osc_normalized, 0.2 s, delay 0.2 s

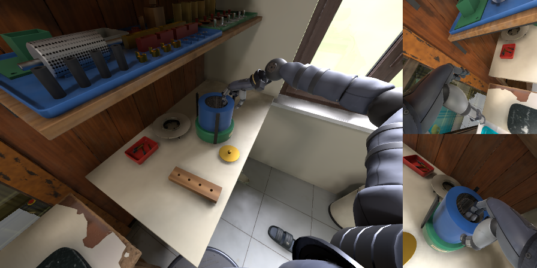R 649 -284 206, 9 12 -99, 69 71 15, 41, tips 15 19 124, 24 75 125, 6 75 125, -10 40 64, -21 39 58. L 300 399 432, 0 0 -100, -100 0 0, 96, tips 15 12 123, 21 -106 124, 4 -106 125, -13 -107 122, -28 -104 102. Base. Head -13 46. Camera 129 -19 591, 68 -16 -72, -23 -97 0

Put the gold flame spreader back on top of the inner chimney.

[-0.196, -0.012, 0.023, -0.034, 0.036, -0.001, 0.37, 0.001, 0.010, 0.000, 0.000, -0.015, 0.000, 0.000, -0.015, 0.000, 0.000, 0.000, 0.000, 0.000, 0.000, 0.000, 0.000, 0.000, 0.000, 0.000, 0.000, 0.000, -1.00, 0.000, 0.000, 0.000, 0.000, 0.000, 0.000, 0.000, 0.000, 0.000, 0.000, 0.000, 0.000, 0.000, 0.000, 0.000, 0.000, 0.000, 0.000, 0.000, 0.000]
